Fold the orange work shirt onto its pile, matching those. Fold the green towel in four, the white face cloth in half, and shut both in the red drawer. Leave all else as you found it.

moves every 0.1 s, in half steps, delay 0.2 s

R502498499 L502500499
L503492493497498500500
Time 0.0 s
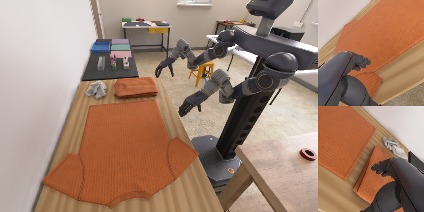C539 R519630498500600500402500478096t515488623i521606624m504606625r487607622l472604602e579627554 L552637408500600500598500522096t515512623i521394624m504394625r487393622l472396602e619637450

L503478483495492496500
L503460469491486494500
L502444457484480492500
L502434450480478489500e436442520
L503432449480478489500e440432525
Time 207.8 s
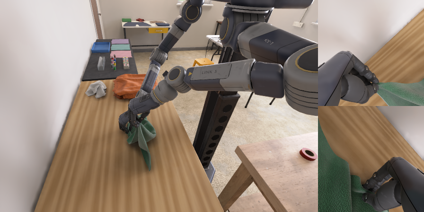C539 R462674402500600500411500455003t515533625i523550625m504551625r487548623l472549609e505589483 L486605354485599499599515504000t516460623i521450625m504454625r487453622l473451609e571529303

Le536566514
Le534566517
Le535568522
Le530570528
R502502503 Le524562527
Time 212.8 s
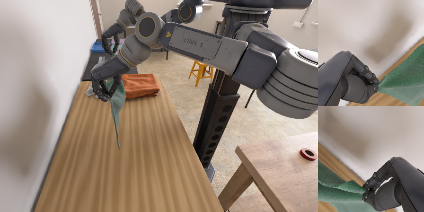C539 R444570441488599495409487461003t515533625i523550626m505551626r487548623l472549609e492558522 L465570347485599499599515505000t516460623i521450625m504454625r487453622l473451609e563531303

hold
hold
hold
hold
hold
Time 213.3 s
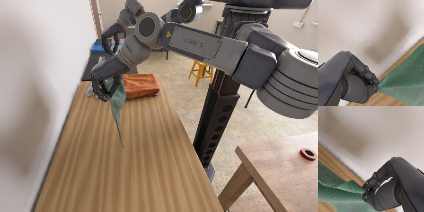C539 R444570441488599495409487462003t515533625i523550626m505551626r487548623l472549609e492558522 L465570347485599499599515505000t516460623i521450625m504454625r487453622l473451609e563531303

hold
hold
hold
hold
hold
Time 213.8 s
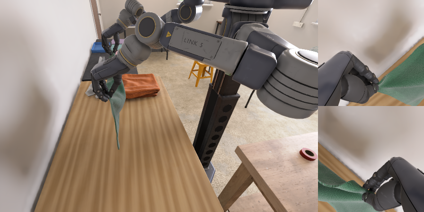C539 R444570441488599495409487462003t515533625i523550626m505551626r487548623l472549609e492558522 L465570347485599499599515505000t516460623i521450625m504454625r487453622l473451609e563531303

hold
hold
hold
hold
hold
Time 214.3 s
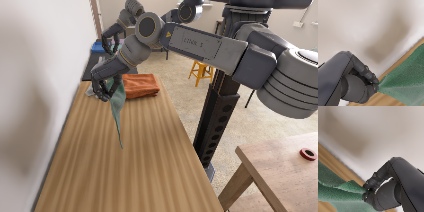C539 R444570441488599495409487462003t515533625i523550626m505551626r487548623l472549609e492558522 L465570347485599499599515505000t516460623i521450625m504454625r487453622l473451609e563531303

hold
hold
hold
hold
hold
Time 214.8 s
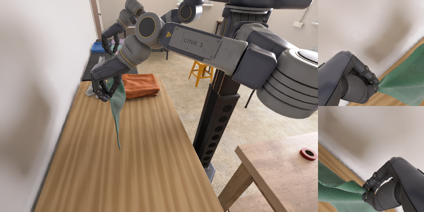C539 R444570441488599495409487462003t515533625i523550626m505551626r487548623l472549609e492558522 L465570347485599499599515505000t516460623i521450625m504454625r487453622l473451609e563531303

hold
hold
hold
hold
hold
